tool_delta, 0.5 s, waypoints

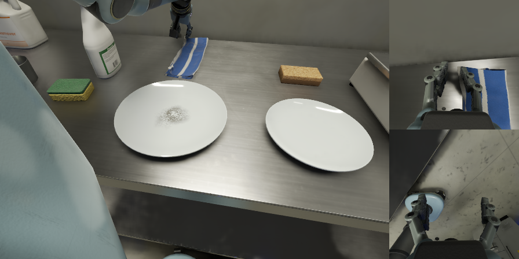R 572 401 -171, 0 100 0, 58 0 -81, 104. L -51 289 810, -3 81 59, 95 21 -24, 29. Camera 1214, 0 73 68, 100 0 0

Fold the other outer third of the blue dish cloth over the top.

R500500500 L473510421490477496528
